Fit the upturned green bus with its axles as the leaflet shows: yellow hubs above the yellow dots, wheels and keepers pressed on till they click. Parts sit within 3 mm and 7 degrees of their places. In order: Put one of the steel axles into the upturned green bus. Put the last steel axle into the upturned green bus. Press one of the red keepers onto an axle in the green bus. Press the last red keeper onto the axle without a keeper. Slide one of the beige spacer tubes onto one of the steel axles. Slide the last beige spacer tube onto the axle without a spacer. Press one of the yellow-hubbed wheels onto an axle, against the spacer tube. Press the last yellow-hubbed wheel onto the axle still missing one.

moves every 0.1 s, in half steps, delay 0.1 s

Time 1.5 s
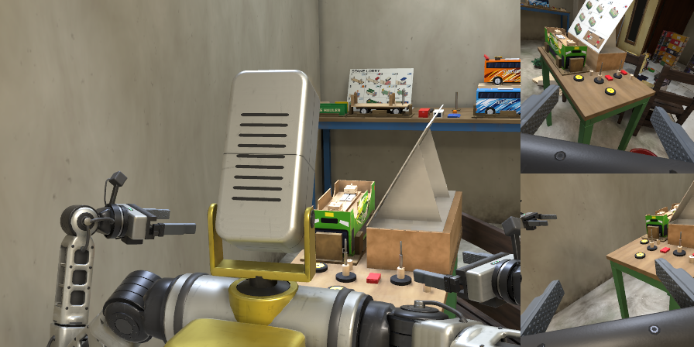C513 R574609543446511583583496555110e601603425 L455605613583519553554503416110e405662559

hold
R500498500 L500498500
R500490500e500490500 L500490500e500490500
R500480500e500478500 L500480500e500480500
R500470500e500470500 L500470500e502470499
R500462500e500462500 L500462500e502462499
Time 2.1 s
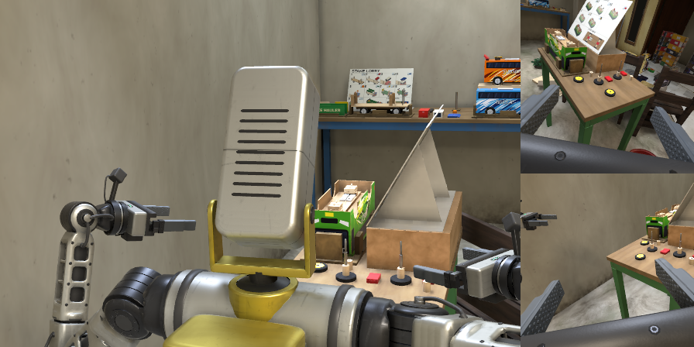C513 R574606543446511583583496555110e601599425 L455602613583519553554503416110e404658559

R500454500e500456500 L500456500e498456501
R500448500e500456500 L500448500e494450506
R500454500e500458500 L500452500e497454504
R500458500e500458500 L500456500e500458500
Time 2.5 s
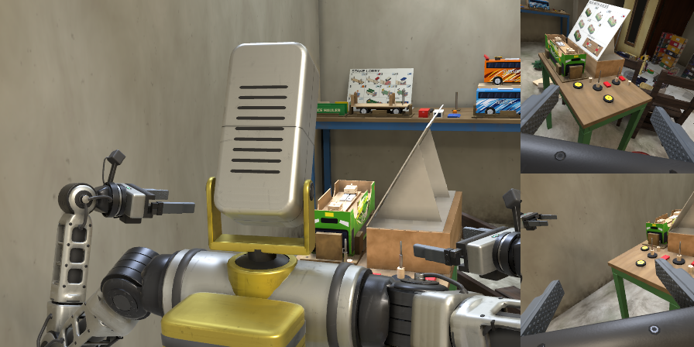C513 R574595543446511583583496555110e600589425 L455591613583518553554503416110e404647559

R500458500e500458500 L500460500e500460500
R500462500e500462500 L500462500e500462500
R500462500e500464500 L500462500e500462500
R500462500e500462500 L500462500e500462500
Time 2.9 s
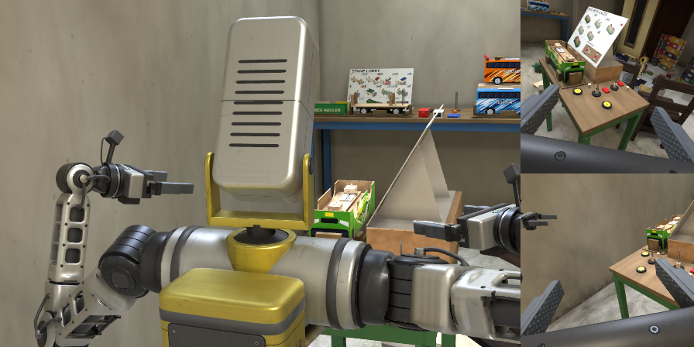C513 R574586543446511583583496555110e600581425 L455582613583519553554503416110e404638560

R500464500e500462500 L500464500e502464499
R500460500e500462500 L500462500e500462500
R500460500e500462500 L500460500e500460500
R500460500e500460500 L500460500e500460500
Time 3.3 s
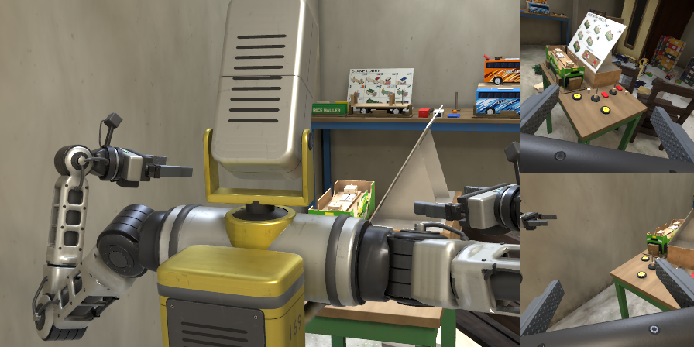C513 R574577543446511583583496555110e600572425 L455573613583519553554503416110e404629560

R500462500e500460500 L500462500e502462499
R500462500e500460500 L500462500e502462499
R500460500e500460500 L500460500e499460498
R500458500e500460500 L500458500e498458501
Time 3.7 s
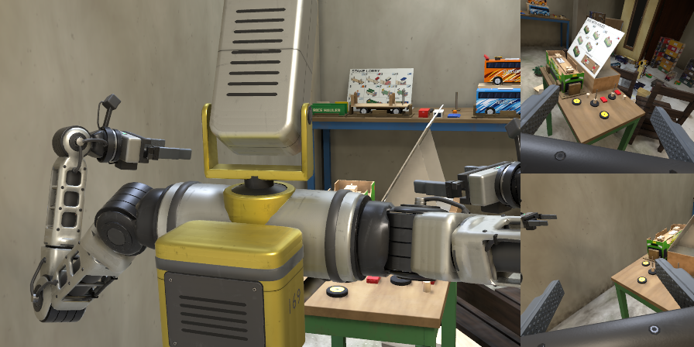C513 R574569543446511583583496555110e600563425 L455565613583519553554503416110e404621559

R500460500e500460500 L500460500e500460500
R500462500e500460500 L500462500e502462499
R500462500e500460500 L500462500e502462499
R500460500e500460500 L500460500e500460500
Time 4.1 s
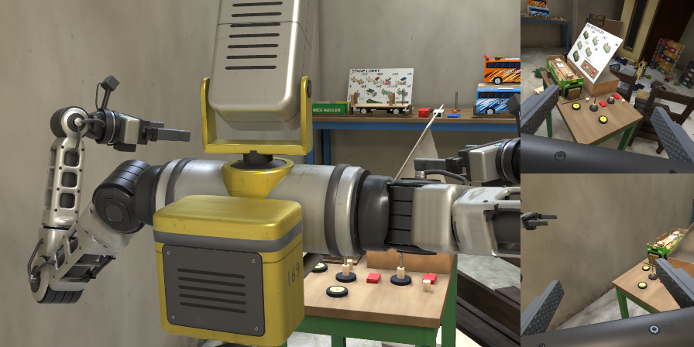C513 R574560543446511583583496555110e600554425 L455556613583519553554503416110e404612559

R500462500e500460500 L500462500e501462497
R500468500e500462500 L500468500e504466495
R500478500e500468500 L500478500e506476494
R500488500e500482500 L500488500e503486496
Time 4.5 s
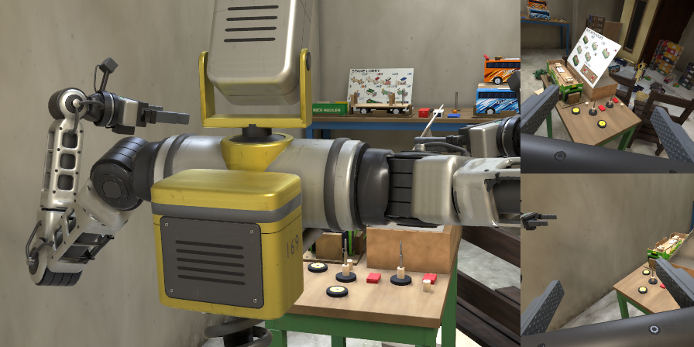C513 R574553543446511583583496555110e600547425 L455548613583519553554503416110e404606559

hold
R500498500 L500498500
hold
hold
hold
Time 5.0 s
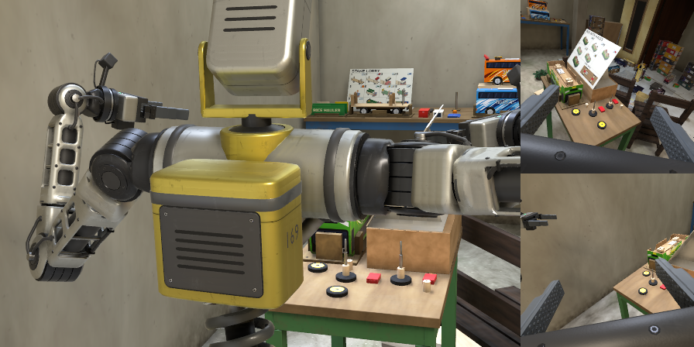C513 R574551543446511583583496555110e600545425 L455547613583519553554503416110e405604558

R506514506500500500460 L516500491506504490460
R515532515500504500460 L535500481515510476460
R524556537499510503460 L562500467522516461460
R531574558497518504460 L585496455528520451461
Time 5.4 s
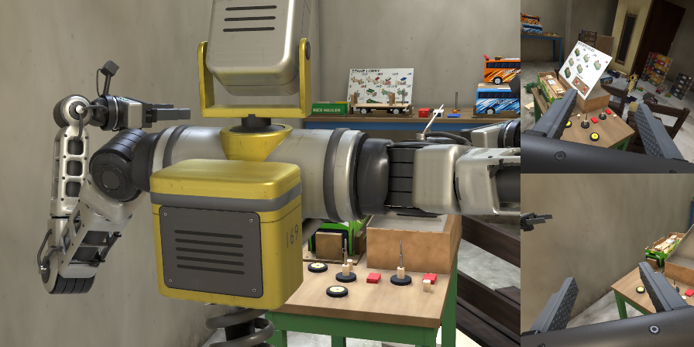C513 R577558547449511585585497552065e604547429 L463547609588498548548503412049e416614555

R531582574493526504463 L601492450525522454500e635570452
R529584584488532502500 L609488450521524464500e624546460
R524586587482538501500 L615484456515524476500e596522480
R522588583477544499500 L619480463509522491500e568504504
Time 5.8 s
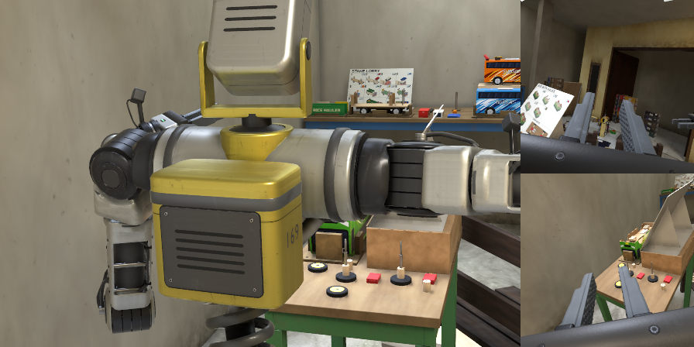C513 R583577565469518593595502531028e616553445 L487545599589467530534506406031e442625546

R522588575473552496500 L617476469503518505500e545486537
R522592561469556496500 L610478477497516515500e532474560
R519584535466560496500 L581484486496512518500e521472559
R519574510464564497500 L550492496495506516500
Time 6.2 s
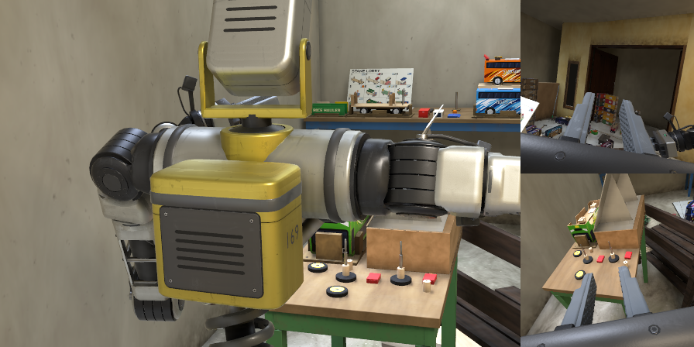C513 R587596579508540591599502490028e624563470 L510540593594473519522508403031e451621556

R524564478462568498500 L524496498
R530556445459572499500 L507498501497500504500
R537548421461570507500
R544542408466564516500
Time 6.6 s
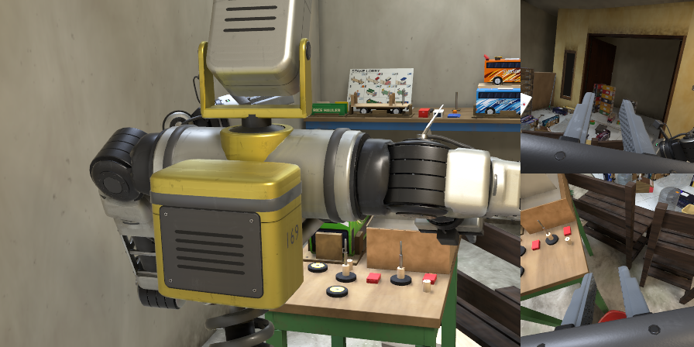C513 R593609569548563561582492443028e622570489 L513539593596477518520507402031e452619560

R551540409473552526500 L500500500
R555538421483540532500
R543530445492526527500
R526518472501514518500
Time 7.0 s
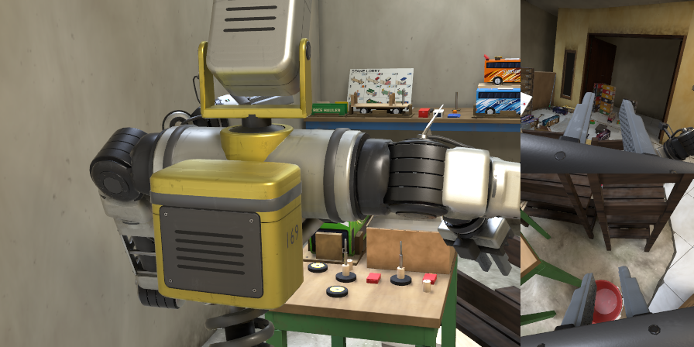C513 R604618552548580535562497422028e624567478 L513539593596477518520507402031e452619560

R513508491502506508500
R505502497
hold
R500500500
hold
B500500503
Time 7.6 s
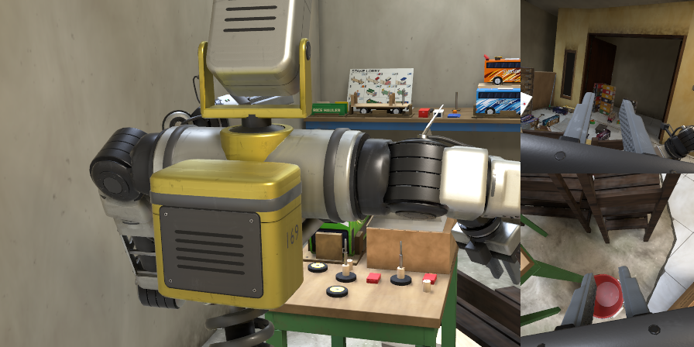C513 R606619551546582535560500420028e624566474 L513539593596477518520507402031e452619560

B500500509
B500500516
B500500524
B501500532
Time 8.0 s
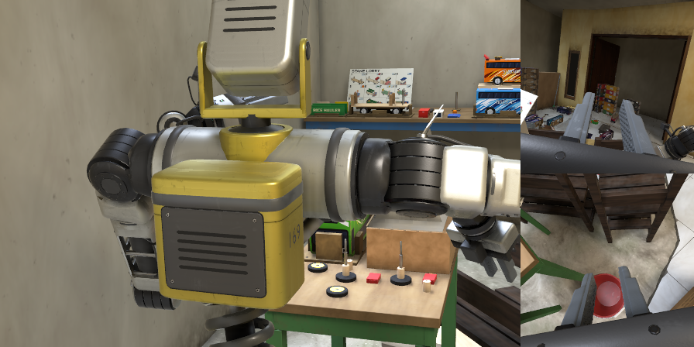C513 R603619556544582537564500423028e624566481 L508539594595477523525507403031e448619558

R499500503 B501500539
R499500503 L498500501 B500500546
B500500552
B501500558
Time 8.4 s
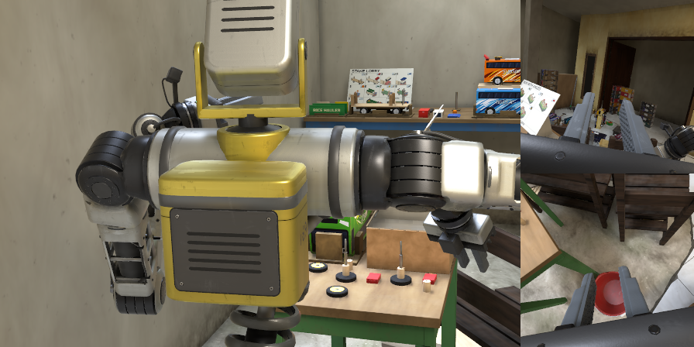C513 R592619571539582543574500433028e624566499 L493539595591477536538507408031e439619551

B501500563
B501500567
B501500571
R498500501 B501500575
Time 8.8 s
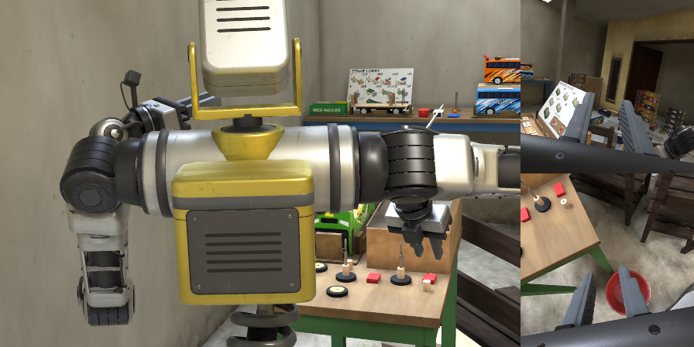C513 R573619590529582550586500450028e619566527 L471539593581477554556507418031e427619539

B500500578
B500500580
L499500498 B501500581
B501500581
